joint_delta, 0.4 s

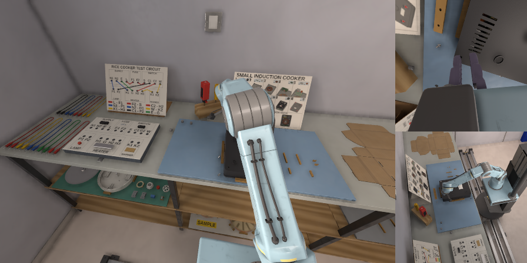R joints -30 41 -23 77 -22 69 55, 659 118 111, 15 -27 -95, -87 -50 1, 15. Torso joints 404. Base. Camera 23 199 598, 74 12 -67, 16 -99 0

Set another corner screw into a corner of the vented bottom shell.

B500515500
